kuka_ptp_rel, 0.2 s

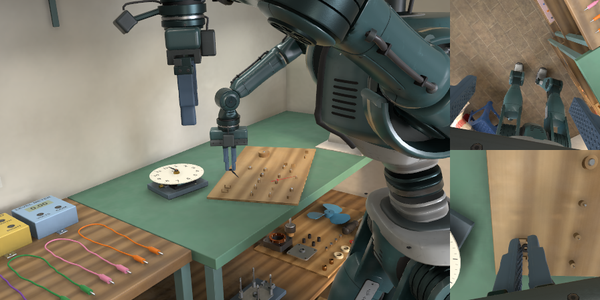R joints -8 96 -24 107 86 -57 111, 320 -485 73, 0 0 -100, -100 7 -1, 8. L joints 126 38 -98 105 -59 97 -114, 392 140 410, 0 0 -100, 0 -100 0, 110. Torso joints 448. Base. Camera 352 837 571, -1 -95 -32, -100 3 -5

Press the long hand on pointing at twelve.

R: PTP_REL {A1 1.86, A2 -4.12, A3 7.10, A4 -2.47, A5 -0.61, A6 -9.45, A7 -8.89}
R: GRIP(0.0)
L: PTP_REL {A1 0.00, A2 -0.20, A3 0.00, A4 -0.14, A5 0.03, A6 0.02, A7 0.04}
